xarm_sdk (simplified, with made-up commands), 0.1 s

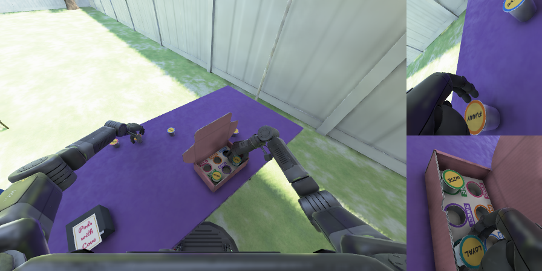R 452 -177 816, 0 0 -100, 3 100 0, 38, tips 15 18 124, 24 72 125, 6 72 125, -10 43 56, -22 42 51. L 623 414 802, 8 25 -97, -95 31 0, 65, tips 15 -7 124, 24 -87 125, 6 -87 125, -10 -40 66, -21 -39 60. Base. Head 0 49. Camera 73 1 1452, 66 0 -75, 0 -100 0
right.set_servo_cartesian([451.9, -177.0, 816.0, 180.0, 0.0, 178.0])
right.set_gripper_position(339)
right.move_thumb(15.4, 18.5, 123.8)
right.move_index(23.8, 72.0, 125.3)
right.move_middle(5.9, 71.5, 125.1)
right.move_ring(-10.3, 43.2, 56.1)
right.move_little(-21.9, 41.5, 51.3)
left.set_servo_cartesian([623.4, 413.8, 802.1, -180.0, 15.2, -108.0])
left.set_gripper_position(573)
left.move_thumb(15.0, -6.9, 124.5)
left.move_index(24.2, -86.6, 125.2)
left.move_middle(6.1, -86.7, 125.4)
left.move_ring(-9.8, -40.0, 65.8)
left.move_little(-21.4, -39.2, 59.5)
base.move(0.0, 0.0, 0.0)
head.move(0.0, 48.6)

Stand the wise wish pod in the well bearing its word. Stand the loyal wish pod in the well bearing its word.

right.set_servo_cartesian([451.8, -176.8, 816.0, 181.0, 0.0, 178.0])
right.set_gripper_position(342)
right.move_thumb(15.4, 17.5, 123.8)
right.move_index(23.8, 73.0, 125.3)
right.move_middle(5.9, 72.5, 125.1)
right.move_ring(-10.6, 42.8, 55.5)
right.move_little(-21.3, 41.1, 51.8)
left.set_servo_cartesian([623.4, 413.4, 800.6, -180.0, 15.1, -108.0])
left.set_gripper_position(372)
left.move_thumb(15.0, -18.9, 124.5)
left.move_index(24.2, -73.6, 125.2)
left.move_middle(6.1, -74.7, 125.4)
left.move_ring(-9.8, -40.0, 65.9)
left.move_little(-20.8, -39.2, 58.9)
